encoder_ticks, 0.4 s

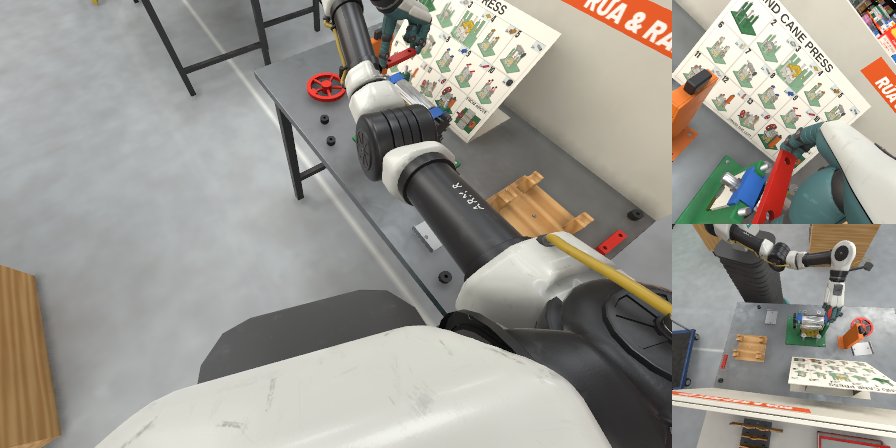R joints 66 -1 45 -38 -97 59, 652 -321 241, -8 -5 -100, 36 -93 2, 82, tips 15 0 126, 23 97 126, 6 97 126, -10 43 56, -22 41 51. Torso joints 356. Base. Camera 72 -19 637, 44 -12 -89, -25 -97 1
2796,2031,2565,1610,944,2721,82,15,0,126,23,97,126,6,97,126,-10,43,56,-22,41,51,356,0,0,2048

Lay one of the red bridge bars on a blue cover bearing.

2803,2033,2500,1607,974,2786,67,17,47,121,22,71,127,6,76,124,-11,43,56,-22,42,52,356,0,0,2048
